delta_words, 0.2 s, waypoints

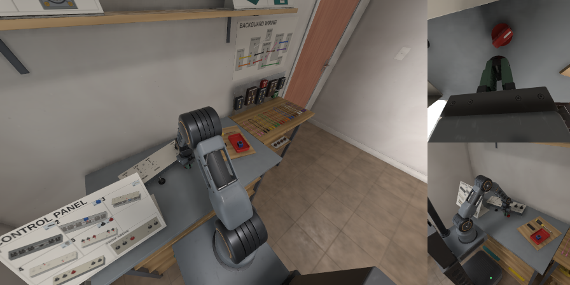R -151 689 503, -1 100 1, 67 0 74, 13. Base. Camera 750, 0 71 71, 100 0 0

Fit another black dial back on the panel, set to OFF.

R left 13 up 26 near 3 tipaway 0 close 13
